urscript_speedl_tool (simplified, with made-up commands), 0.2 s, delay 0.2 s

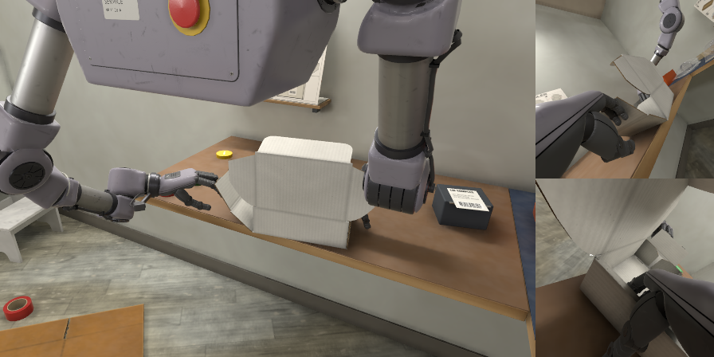R 209 511 823, 3 100 1, -100 3 7, 96, tips 15 -12 123, 26 106 124, 5 106 125, -16 106 122, -39 99 105. L -146 474 861, 67 73 15, -71 69 -15, 38, tips 15 -34 124, 24 -88 125, 5 -87 125, -14 -87 122, -37 -87 109. Base. Camera 1350, 1 42 91, 100 -2 0

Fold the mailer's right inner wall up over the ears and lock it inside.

right: speedl(in_tool([0.000, 0.000, 0.000, 0.00, 0.00, 0.00]), a=5)
right: rq_move(1)
right: set_thumb([0.000, 0.000, 0.000])
right: set_index([0.000, 0.000, 0.000])
right: set_middle([0.000, 0.000, 0.000])
right: set_ring([0.000, 0.000, 0.000])
right: set_little([0.000, 0.000, 0.000])
left: speedl(in_tool([-0.027, -0.099, 0.054, -0.26, 0.38, 0.49]), a=5)
left: rq_move(155)
left: set_thumb([0.000, 0.000, 0.000])
left: set_index([0.000, 0.014, 0.001])
left: set_middle([0.000, 0.000, 0.000])
left: set_ring([0.000, 0.000, 0.000])
left: set_little([0.000, 0.000, 0.000])
set_base([0.000, 0.000, 0.00])
